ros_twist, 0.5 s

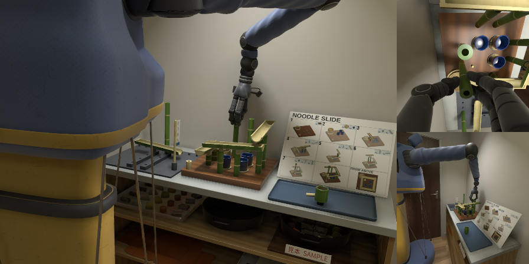R 805 -321 1009, -3 13 -99, -96 26 6, 9, tips 0 -16 176, 15 16 178, -15 16 177. Base. Camera -751 -500 1341, 94 22 -24, 23 -97 3

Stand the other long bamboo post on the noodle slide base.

twist: {linear: {x: 0.000, y: 0.001, z: -0.019}, angular: {x: 0.00, y: 0.00, z: 0.00}}
gripper: {position: 0.000}
thumb: {thumb_x: 0.000, thumb_y: 0.000, thumb_z: 0.000}
index: {index_x: 0.000, index_y: 0.000, index_z: 0.000}
middle: {middle_x: 0.000, middle_y: 0.000, middle_z: 0.000}
cmd_vel: {linear: {x: 0.000, y: 0.000}, angular: {z: 0.000}}
